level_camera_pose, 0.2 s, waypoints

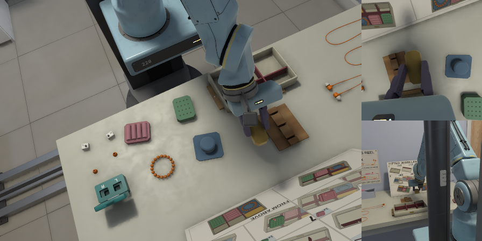R 75 560 247, 20 83 -51, -94 3 -33, 31. Base. Camera 1419, -12 89 44, 99 13 0
R519640312520583449406503467031 B500500500

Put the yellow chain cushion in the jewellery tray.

R523640317536584458420504440025
